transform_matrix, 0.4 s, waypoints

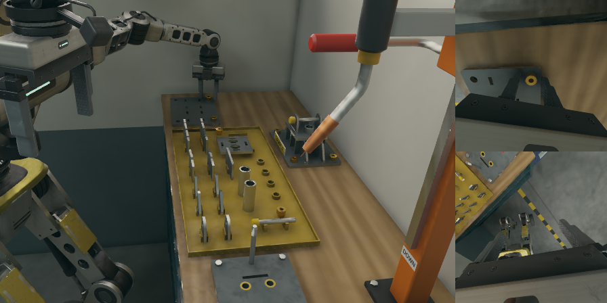R 349 -257 396, 0 0 -100, 0 -100 0, 110. L 232 743 25, 0 0 -100, 99 15 0, 42. Base. Camera 683 -681 653, -22 84 -50, 96 27 4
right matrix: 1.000 0.000 0.000 0.349 0.000 -1.000 0.001 -0.257 0.000 -0.001 -1.000 0.396; gripper: 0.110
left matrix: -0.153 0.988 0.004 0.232 0.988 0.153 0.005 0.743 0.004 0.005 -1.000 0.025; gripper: 0.042
base: 0.000 0.000 0.000

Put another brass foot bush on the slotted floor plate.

left matrix: -0.154 0.988 0.004 0.232 0.988 0.154 0.006 0.743 0.005 0.005 -1.000 0.040
